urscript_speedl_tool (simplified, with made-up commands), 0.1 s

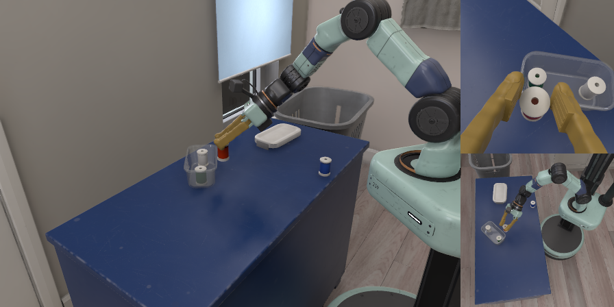R -30 377 808, -77 64 -7, 1 13 99, 29. Camera 502, -1 46 89, 100 3 0

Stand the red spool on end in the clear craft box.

speedl(in_tool([0.048, 0.037, 0.052, 0.00, 0.00, 0.00]), a=5)
rq_move(186)
